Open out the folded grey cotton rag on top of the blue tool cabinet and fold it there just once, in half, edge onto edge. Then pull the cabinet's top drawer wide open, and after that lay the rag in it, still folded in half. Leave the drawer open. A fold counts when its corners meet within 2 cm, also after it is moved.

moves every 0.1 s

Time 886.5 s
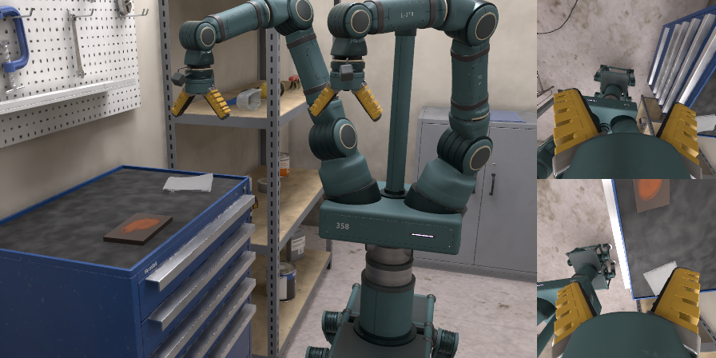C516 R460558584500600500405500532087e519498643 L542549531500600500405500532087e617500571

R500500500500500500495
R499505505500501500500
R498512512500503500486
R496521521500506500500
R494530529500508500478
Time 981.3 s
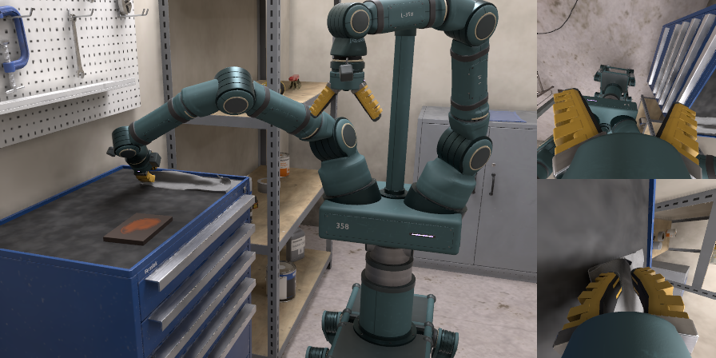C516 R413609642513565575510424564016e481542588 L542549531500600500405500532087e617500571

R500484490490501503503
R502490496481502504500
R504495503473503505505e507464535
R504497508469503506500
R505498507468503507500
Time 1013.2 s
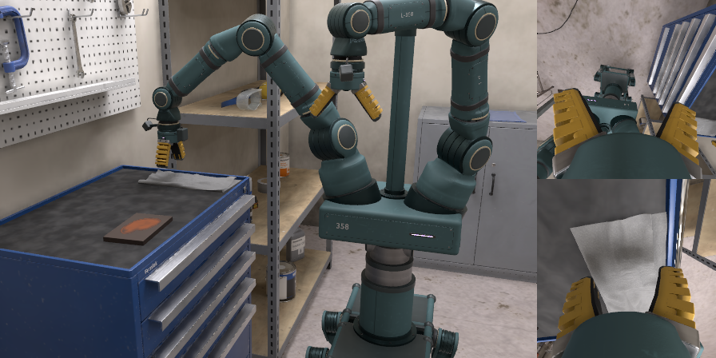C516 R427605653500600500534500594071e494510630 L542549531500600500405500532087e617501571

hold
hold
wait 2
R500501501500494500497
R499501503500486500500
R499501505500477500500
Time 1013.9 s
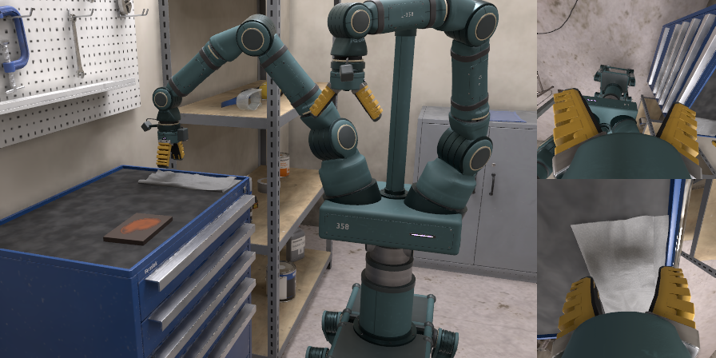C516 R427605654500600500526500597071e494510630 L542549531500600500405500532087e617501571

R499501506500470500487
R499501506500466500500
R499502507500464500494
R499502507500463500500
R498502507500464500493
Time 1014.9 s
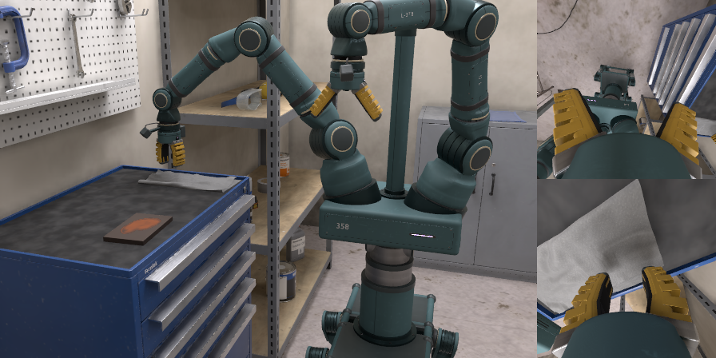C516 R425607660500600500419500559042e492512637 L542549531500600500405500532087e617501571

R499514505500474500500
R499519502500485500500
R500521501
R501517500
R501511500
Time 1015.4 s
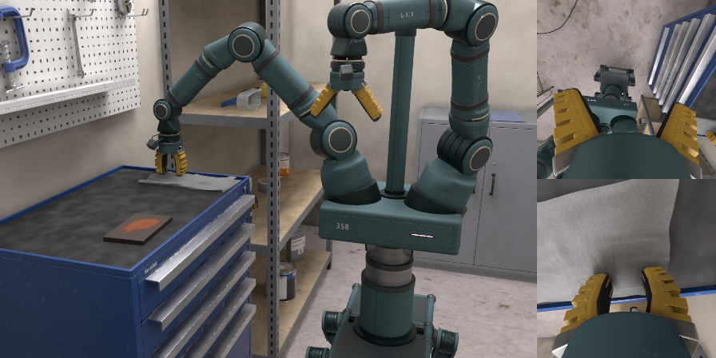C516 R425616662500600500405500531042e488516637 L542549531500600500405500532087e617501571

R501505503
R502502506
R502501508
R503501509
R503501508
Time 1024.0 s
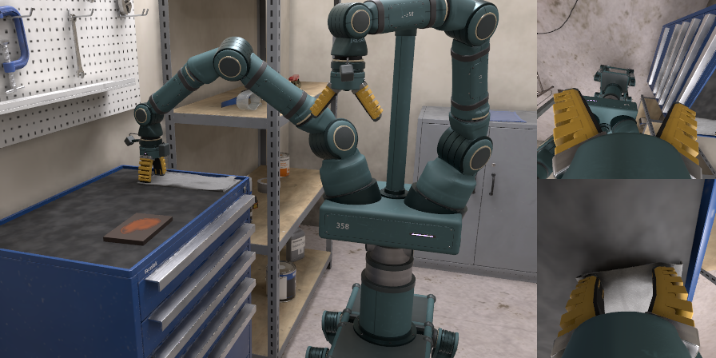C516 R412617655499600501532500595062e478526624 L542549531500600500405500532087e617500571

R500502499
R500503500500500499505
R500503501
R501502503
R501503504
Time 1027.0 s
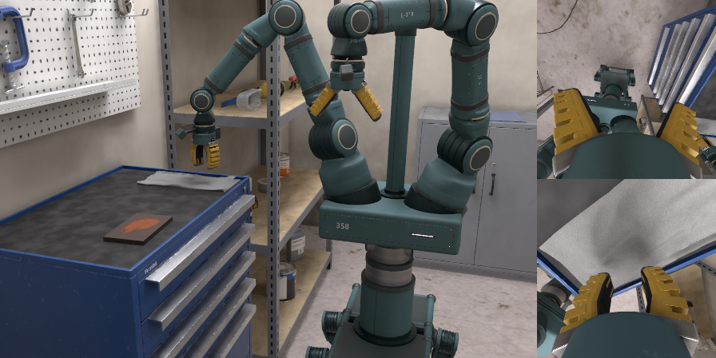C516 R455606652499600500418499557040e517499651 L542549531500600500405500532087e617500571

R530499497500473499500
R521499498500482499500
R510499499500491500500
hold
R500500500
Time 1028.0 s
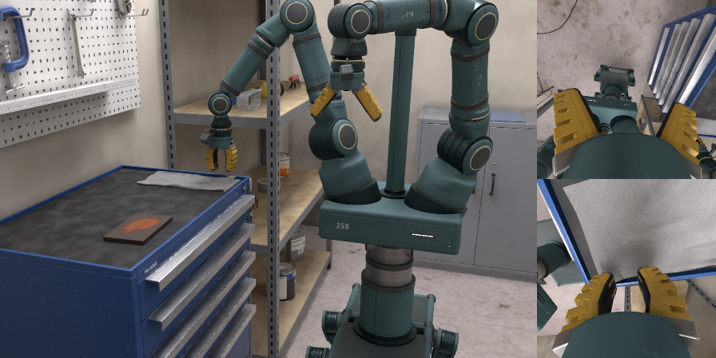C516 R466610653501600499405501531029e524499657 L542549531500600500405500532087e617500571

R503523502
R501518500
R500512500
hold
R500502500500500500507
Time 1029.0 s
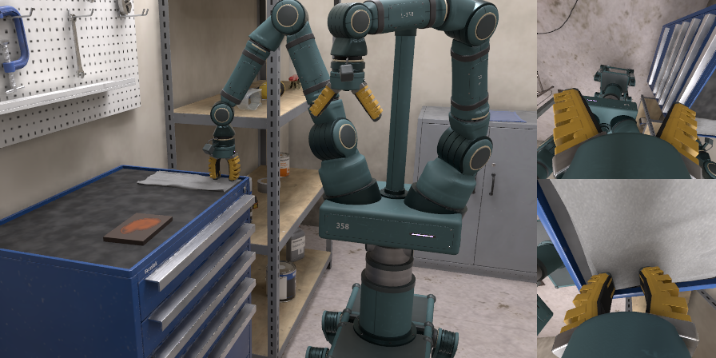C516 R468617653501600499405501531036e518499652 L542549531500600500405500532087e617500571

R501482499
R500476500500500500497
R500477501
R500486501
hold
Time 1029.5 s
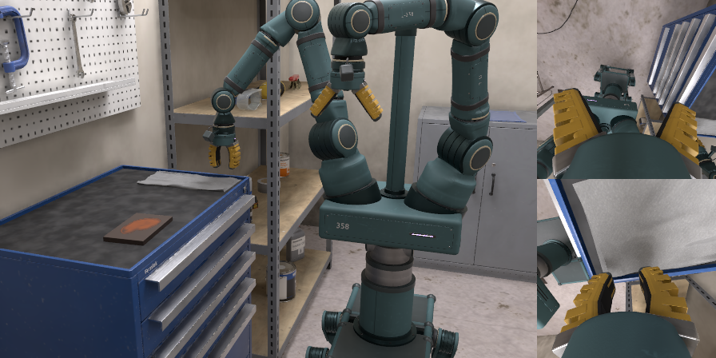C516 R468607653501600499405501531036e527498659 L542549531500600500405500532087e617500571

R500500499
hold
hold
hold
R500498500 L500498500
R500493500e500493500 L500493500e500493500
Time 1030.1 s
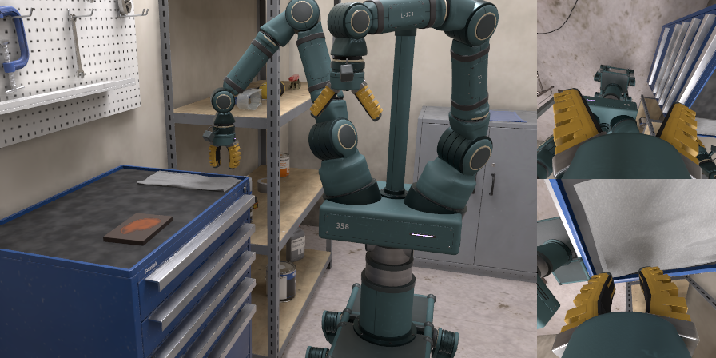C516 R468607652501600499405501531036e528498659 L542549531500600500405500532087e617500571

R500485501e499484500 L500485500e500484500
R500478501e499478500 L500478500e500478500
R500474500e503478502 L500474500e500478500
R500474499e503478502 L500474500e500478500
R500476500e501478501 L500476500e500478500
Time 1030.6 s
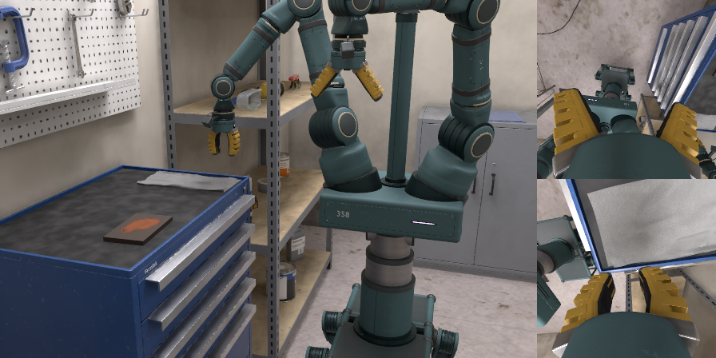C516 R468595652501600499405501531036e529488660 L542537531500600500405500532087e617491571

R500477500e500478500 L500477500e500478500
R499479500e499479499 L500479500e500478500
R500479500e499479500 L500479500e500479500
R500479500e499478500 L500479500e500478500
R500480500e498478499 L500480500e500478500
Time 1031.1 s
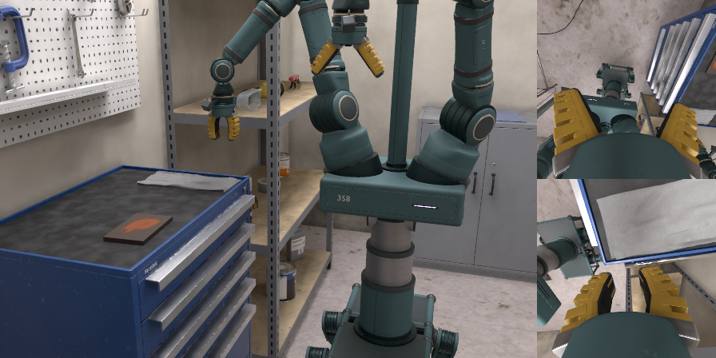C516 R468585652501600499405501531036e529477660 L542527531500600500405500532087e617479571

R500485500e494479496 L500485500e500479500
R500492500e495486497 Le500486500
L500499500
hold
hold
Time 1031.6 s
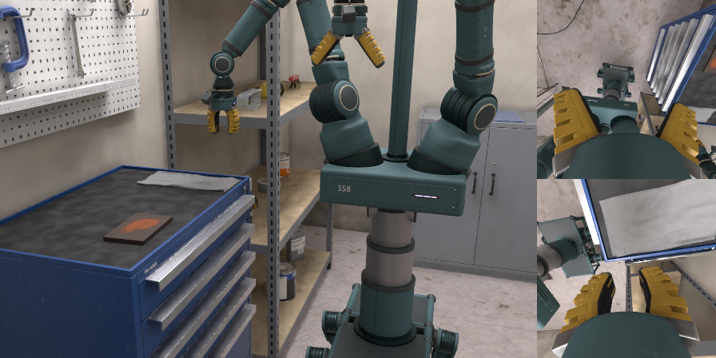C516 R468580652501600499405501531036e527471659 L542522531500600500405500532087e617473571

hold
R500499500 L495508503499501501500
L489518507497502501500
L483530512495503502500
L478538515493504503500
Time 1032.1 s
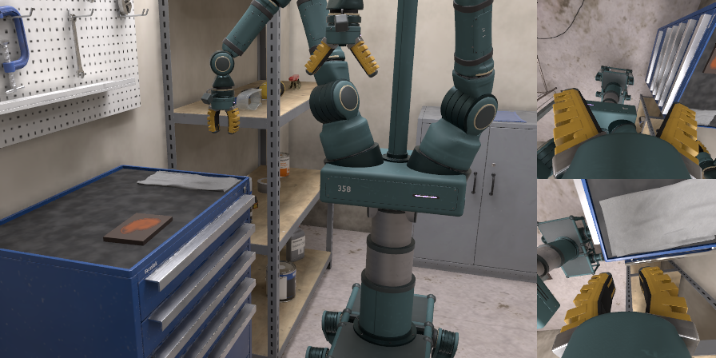C516 R468580652501600499405501531036e527471659 L538529533498600496406500534087e615473572

L475545516493504504500
L475546516494504505500
L475548516494505506500
L476547515495505507500
L476548515496505508500
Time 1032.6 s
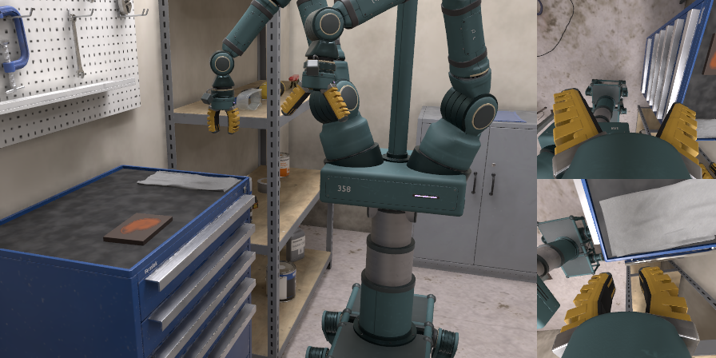C516 R468580653501600499405501531036e527471659 L525553542489598486409496542087e606475573

L476549515497505509483
L476549514499504510500
L476548513500504511463
L476549513502504512500
L476549513503503513500
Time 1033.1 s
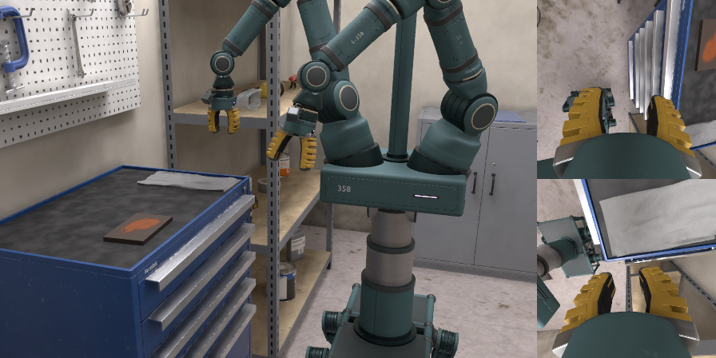C516 R468580653501600499405501531036e527471659 L513579549471595486415481549052e593482571

L477549511505503514500
L477549511507502516500
L475550511510501518500
L474549511512501520500
L473548511515500522500
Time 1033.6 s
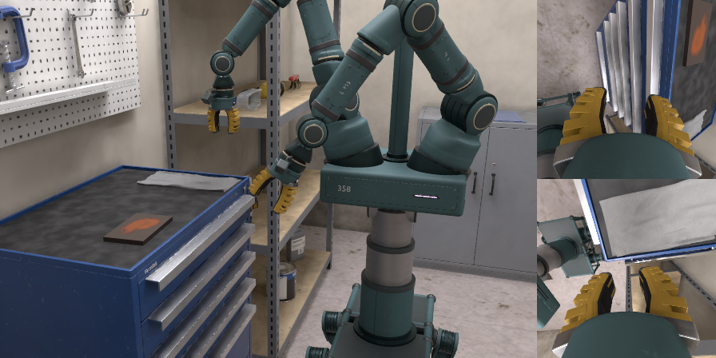C516 R468580653501600499405501531036e527471659 L500605556444583500426451546051e579498560

L473546510517500524500e492565446
L472541509518499525500e501576443
L472536510520499527500e510589443
L473528509520500528500
L474522508519501529500
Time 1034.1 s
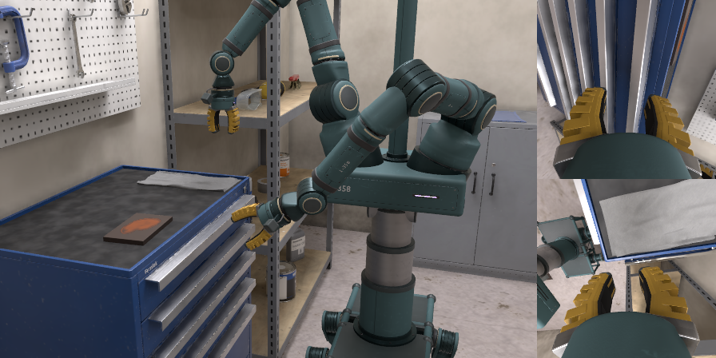C516 R468580653501600499405501531036e527471659 L485626562415547522457412522051e580539533

L476513505517501529500e521593480
L478510504515502527500
L484506504511502522500
L489504503507502515500
L494502500503501508500
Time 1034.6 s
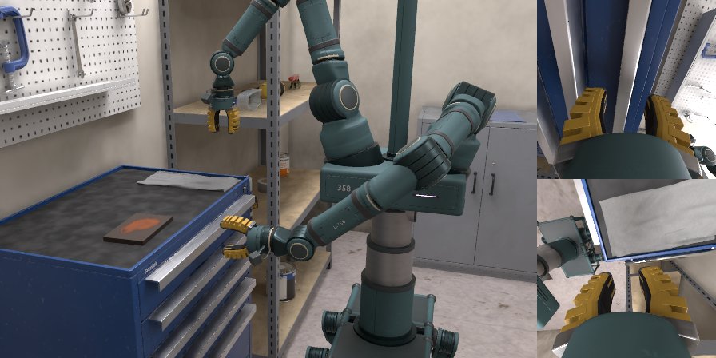C516 R468580652501600499405501531036e527471659 L476630565405505531495400502051e584575531

L498501499501500503500
hold
hold
L494500501
L487500504
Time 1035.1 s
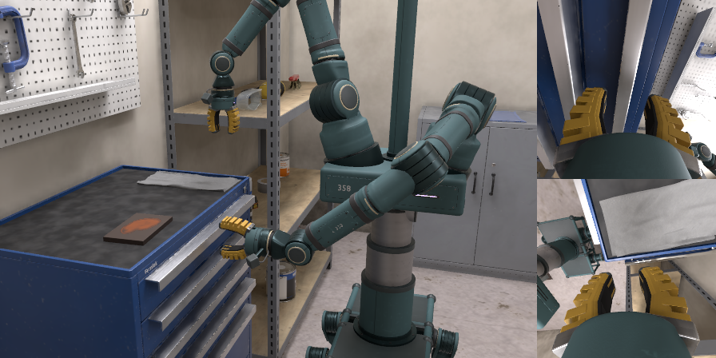C516 R468580653501600499405501531036e527471659 L474631565405500531500400500051e583576532

L482500507
L480500507
L482500506
L486499504
L492500502
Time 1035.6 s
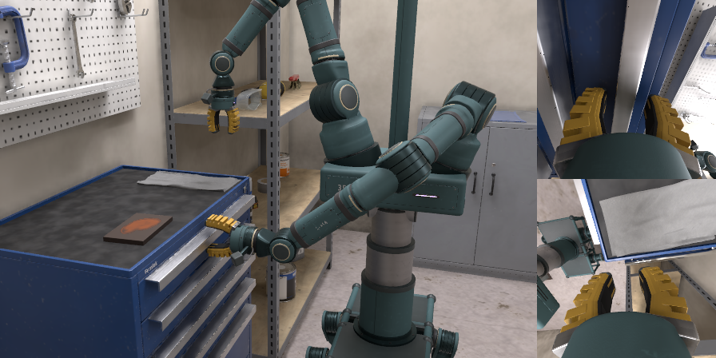C516 R468580652501600499405501531036e527471659 L466631568405500531500400500051e576578538

L497500501
hold
L500500500500500500460
L500500500500500500460
L500500500500500500460
hold
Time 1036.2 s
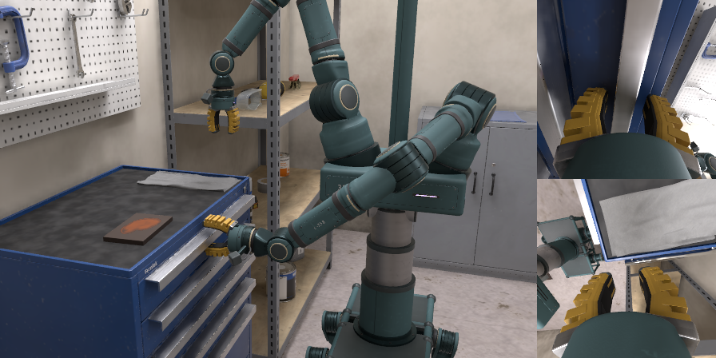C516 R468580653501600499405501531036e527471659 L464631568405500531500400500040e575578539

L500500500500500500460
hold
hold
hold
hold
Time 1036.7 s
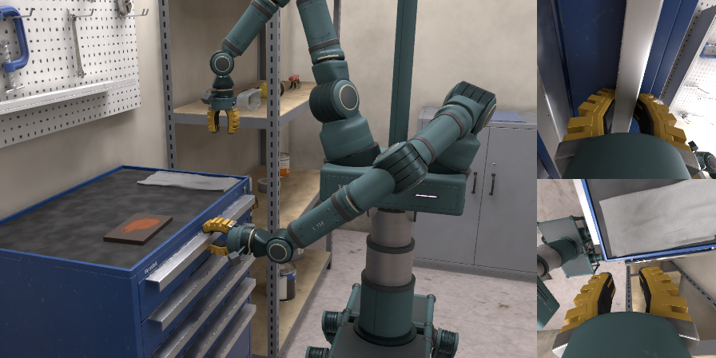C516 R468580652501600499405501531036e527471659 L464630568405498531502400499017e575578539

hold
L505501498
L508501497
L512500496499500498500
L516500495499500499500
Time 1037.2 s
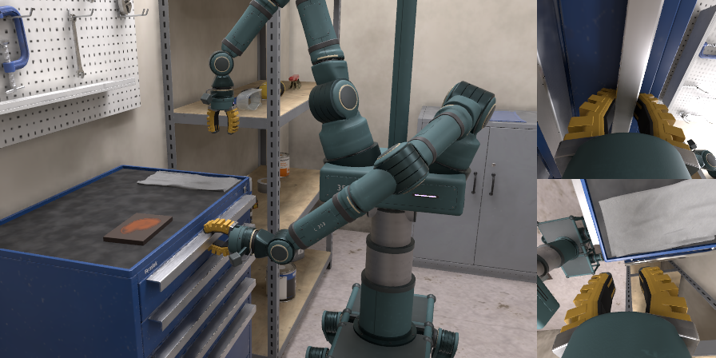C516 R468580653501600499405501531036e527471659 L465631568405498531502400499018e576578538

L524500492
L534500489500500499500
L542500486500500499500
L544500485500500499500
L545501485500500499500
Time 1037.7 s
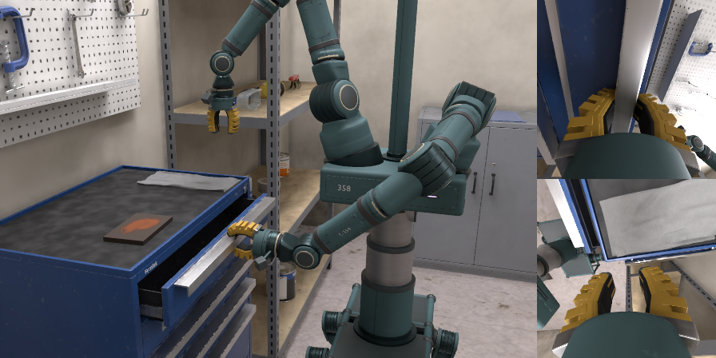C516 R468580652501600499405501531036e527471659 L479630563405496531504400499016e588576529

L547501485
L547501485500500499500
L547501485500500499500
L545501485500500500500
L545501486
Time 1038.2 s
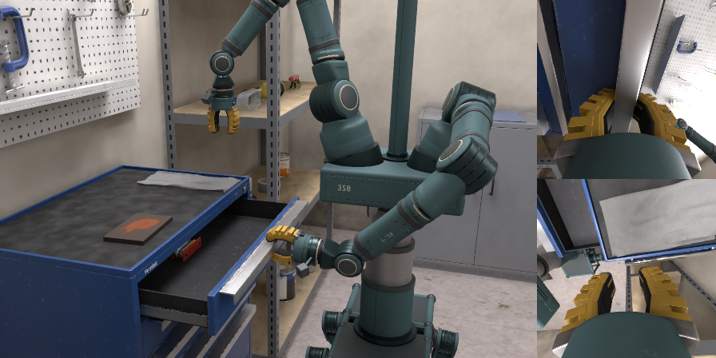C516 R468580652501600499405501531036e527471659 L503630555405493531506400498015e606572520

L546501486499500499500
L546501485499500499500
L546501486
L546501486499500499500
L542501487500500499500
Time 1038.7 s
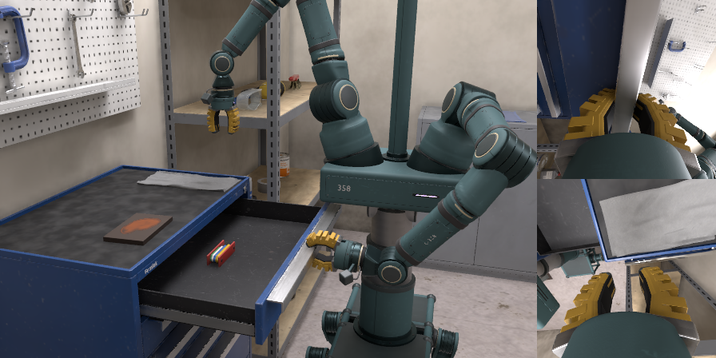C516 R468580652501600499405501531036e527471659 L527630547405491531508400497014e623566515

L537501489
L530501491500500499500
L527501492
L525501493
L523501493
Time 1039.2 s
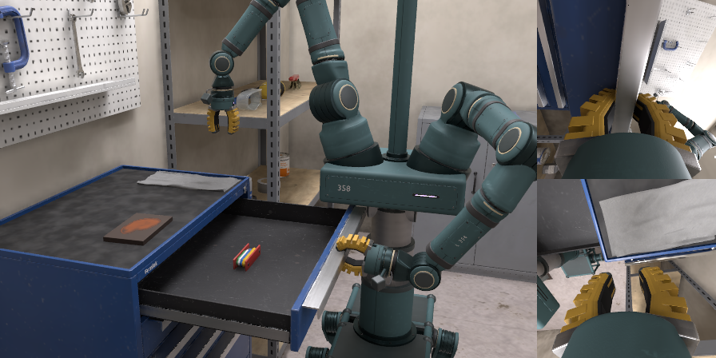C516 R468580652501600499405501531036e527471659 L545630541405490531510401497013e633563514

L517501495
hold
hold
hold
L500500500500500500500
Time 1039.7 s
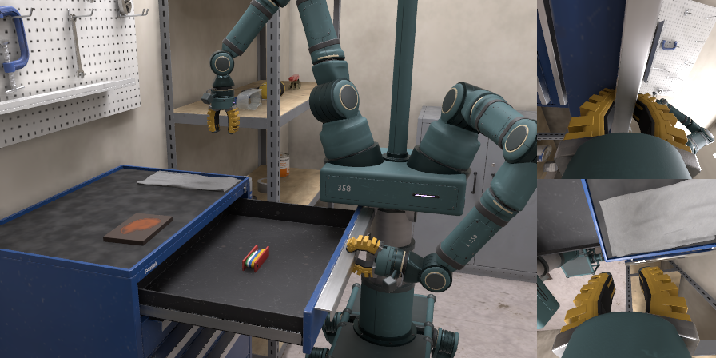C516 R468580652501600499405501531036e527471659 L549630540405489531510401497013e636561514

hold
hold
hold
R500506498 L500500500499500498533
R499512496500500500497 L501500500
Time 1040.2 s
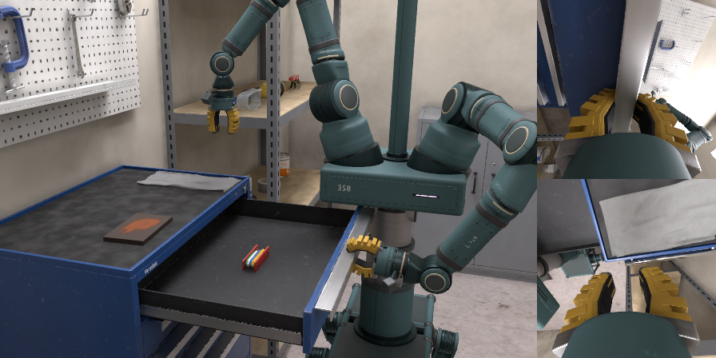C516 R468580652501600499405501531036e526471659 L549630540406488531512401496013e636562514

R498518493 L508501498499500497500
R497522492500499500495 L516500495
R497525491 L525497491
R497525491500499500496 L530493490
R497525491 L527479491
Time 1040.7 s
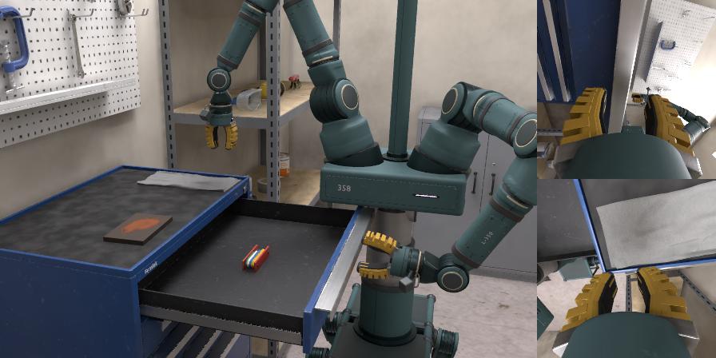C516 R467592648501600500405501530030e513473648 L559629537405491531509400497052e641557514

R498524491500499501497 L518465494
R497525491 L512458496
R497524492 L508460497500501500500
R498520494 L505469498
R499515495 L503478499
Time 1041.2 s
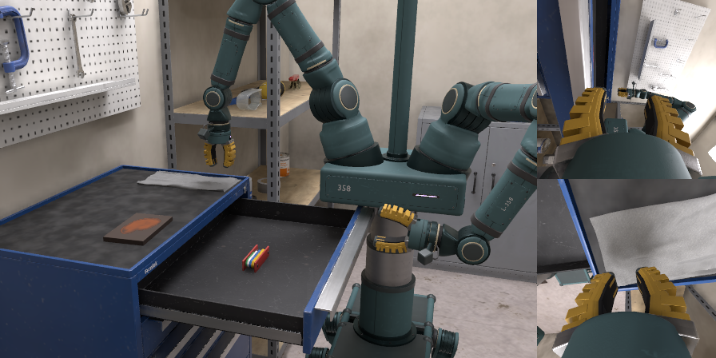C516 R465604644501600500404501529029e500479635 L566611535405491531508400497052e647538517

L501488500
R500502499
L500500500
hold
R500501500
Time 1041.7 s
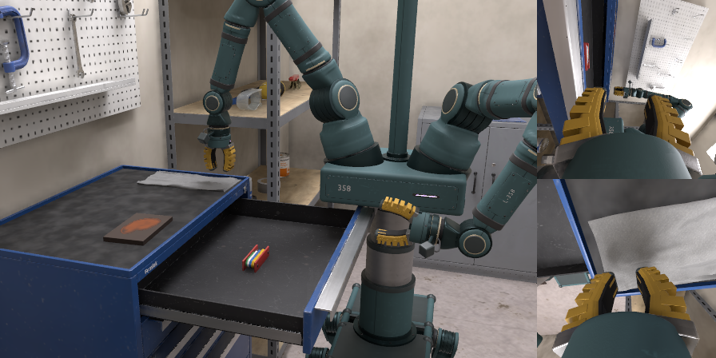C516 R465606643500600500404501529029e498480634 L566608535406491531509400497052e648535517

R500509500
R500518500501500500500
R500522500
R500520500
R500515501
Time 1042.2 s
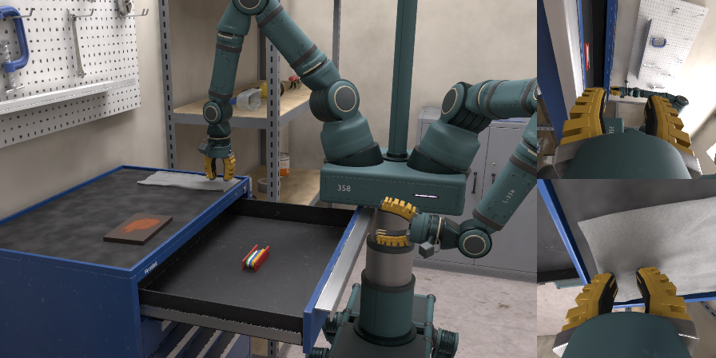C516 R465614643501600501404501529029e490485632 L566608535406491531509400497052e648535517

R500510501
R500505500
R500502500500500500496
R500502499500500500490
hold
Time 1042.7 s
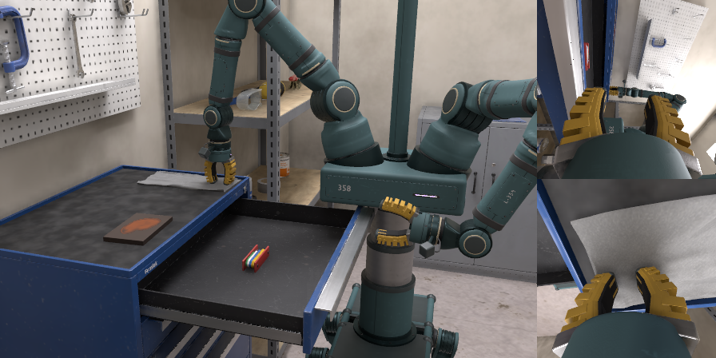C516 R466617643500600500404500529027e488487633 L566608535406491531509400497052e648535517

hold
R499502500500500500490
hold
R500501500500500500496
R500501500
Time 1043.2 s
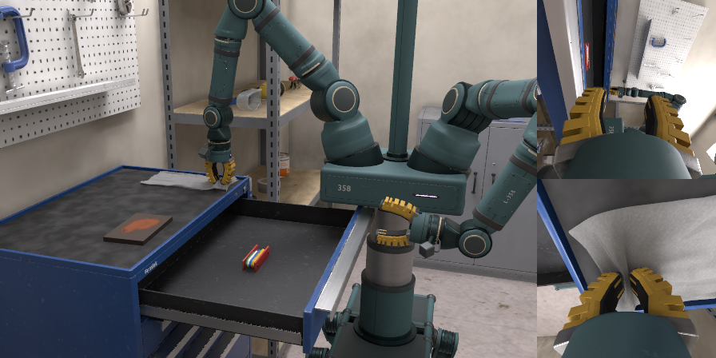C516 R466617643500600500404500529010e488487633 L566608535406491531509400497052e648535517

hold
R500500500500500500495
R500500500500500500495
R499499500
hold
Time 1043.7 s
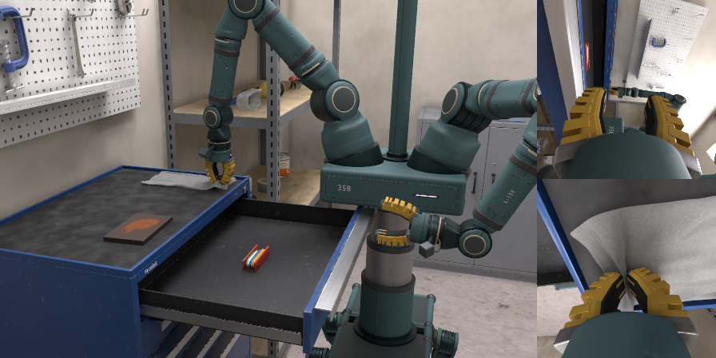C516 R466617643501600500404500529004e488487633 L566608535406491531509400497052e648535517

R500498500
R500498500
hold
hold
hold
R500501500500500500505
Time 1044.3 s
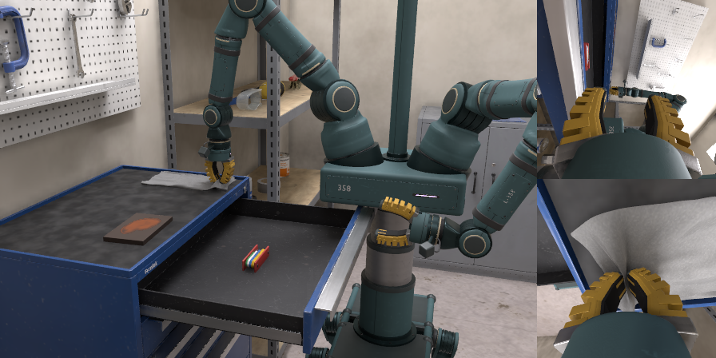C516 R465616643500600500404500529004e489487633 L566608535406491531509400497052e648535517

R500502500500500500495
hold
R500500500
R500499500
R500499500
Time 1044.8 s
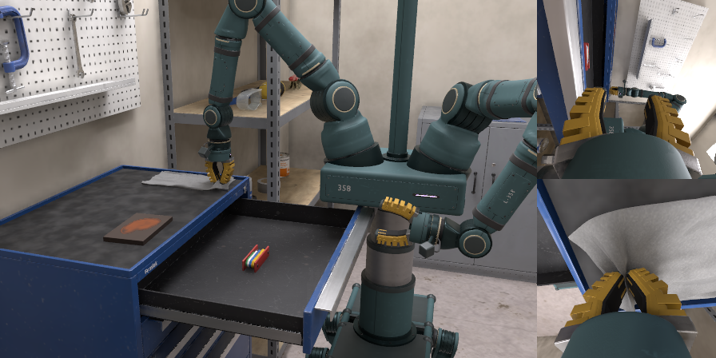C516 R465616643500600500404500529001e488487633 L566608535406491531509400497052e648535517

R500499500
R500498500
hold
hold
hold
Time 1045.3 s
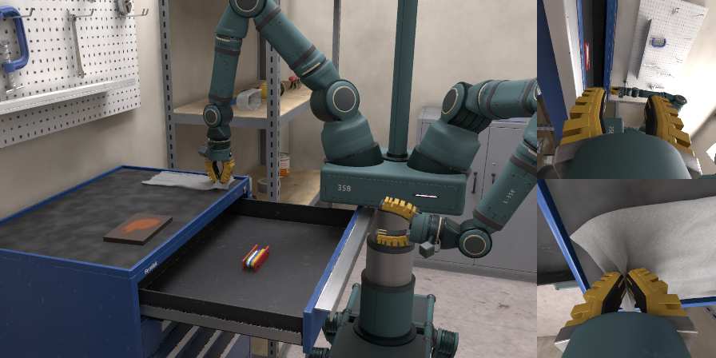C516 R465616643500600500404500529001e489486633 L566608535406491531509400497052e648535517

R500493500
R500484500
R501473498
R503467497
R506464495
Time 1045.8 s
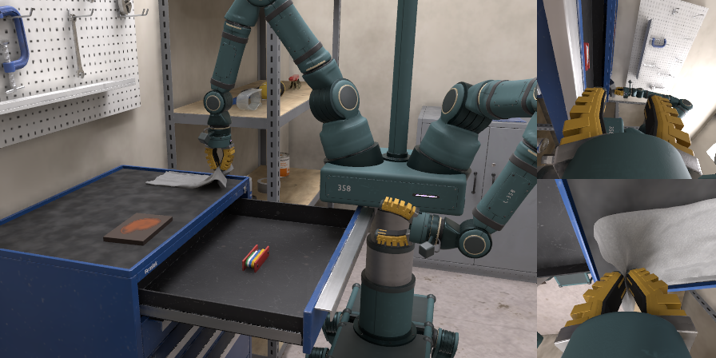C516 R466606643500600500404500529001e498480633 L566608535406491531509400497052e648535517

R510465493
R513466490e543483549
R516463487500500499500e546488557
R516459487e547493551
R518460483499500498500e542497540
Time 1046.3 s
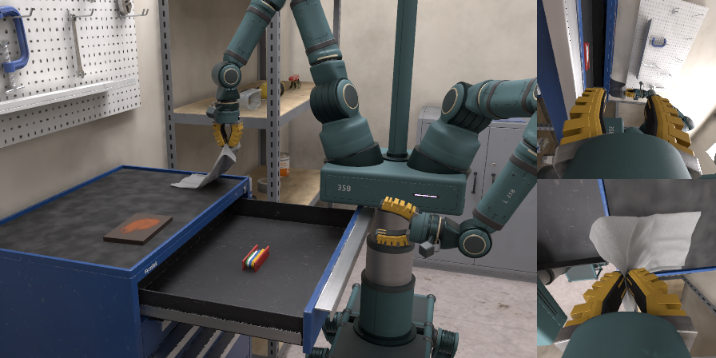C516 R474585636501600500404501529001e521472656 L566608535406491532509400497052e648535517

R519462479499501496500
R518465476499501495500
R518467475498501494500
R518467474497501493500
R517470472497501493500
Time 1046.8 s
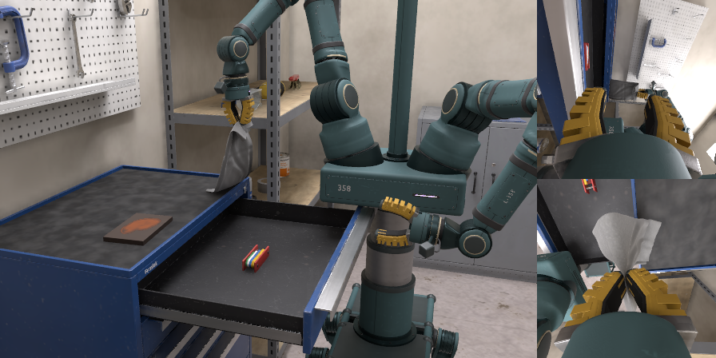C516 R483566624510599497405510531001e535472668 L566608535406491532509400497052e648535517

R515474467498500493500
R510480462498500494500
R503490455
R497499452499500498500
R494504450
